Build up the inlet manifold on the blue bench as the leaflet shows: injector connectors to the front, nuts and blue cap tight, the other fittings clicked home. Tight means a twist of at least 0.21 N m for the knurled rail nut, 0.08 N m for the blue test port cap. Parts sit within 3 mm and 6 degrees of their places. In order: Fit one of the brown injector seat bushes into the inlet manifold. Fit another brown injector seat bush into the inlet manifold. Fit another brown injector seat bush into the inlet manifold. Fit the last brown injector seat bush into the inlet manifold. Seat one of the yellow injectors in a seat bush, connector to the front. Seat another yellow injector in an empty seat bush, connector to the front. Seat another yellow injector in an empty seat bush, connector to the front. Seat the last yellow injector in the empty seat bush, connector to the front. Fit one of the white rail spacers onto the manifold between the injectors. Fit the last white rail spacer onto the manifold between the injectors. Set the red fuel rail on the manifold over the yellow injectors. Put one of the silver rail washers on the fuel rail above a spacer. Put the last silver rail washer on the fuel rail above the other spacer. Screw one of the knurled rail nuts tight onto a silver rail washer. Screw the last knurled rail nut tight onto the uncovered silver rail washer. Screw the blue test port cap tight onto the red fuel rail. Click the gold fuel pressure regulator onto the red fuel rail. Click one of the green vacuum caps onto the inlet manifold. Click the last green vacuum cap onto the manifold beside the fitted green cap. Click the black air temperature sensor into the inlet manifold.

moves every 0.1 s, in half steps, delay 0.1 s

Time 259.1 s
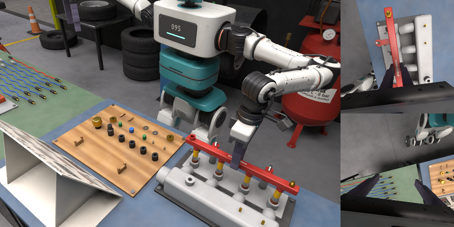C536 R391586533500600500556500417128e419552594 L559634372500600500445500416022e621576414

hold
hold
hold
hold
L500476500
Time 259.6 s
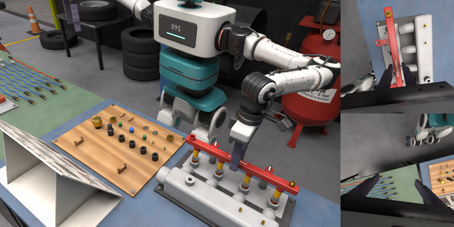C536 R391586533500600500556500417128e419552594 L559634372500600500445501416033e621576414

L498454502500498500500
L493440505500486500500
L486438513500474500503
L471454528500466500500e483490487
